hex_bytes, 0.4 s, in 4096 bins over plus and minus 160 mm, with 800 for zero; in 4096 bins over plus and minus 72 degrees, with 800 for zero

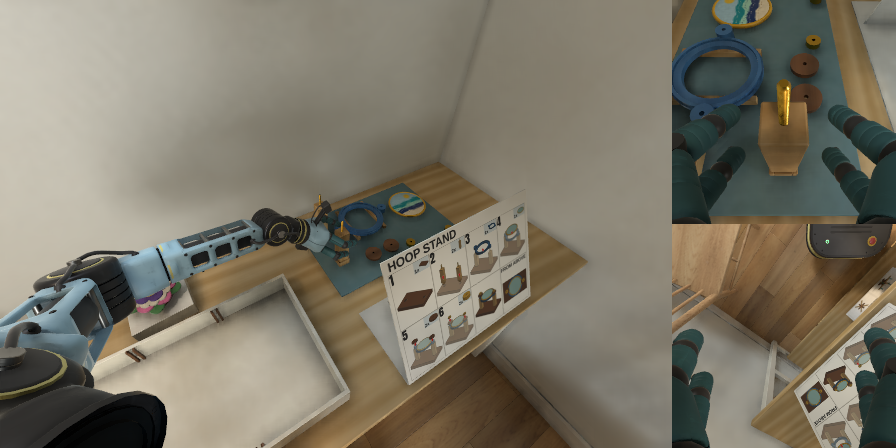R 425 311 35, 0 100 0, -94 0 34, 112, tips 19 -66 131, 19 66 131, -19 66 131, -19 -66 131. L 11 570 500, 68 62 40, 50 0 -86, 62, tips 19 39 131, 19 -39 132, -19 -39 131, -19 39 131. Base. Head 20 46. Camera 681, 0 72 70, 100 0 0

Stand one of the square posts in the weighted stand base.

800800800800800800000800800800800800800800800800800800800800800800800800800AA180075780080089580080089580080076C801800800800800800
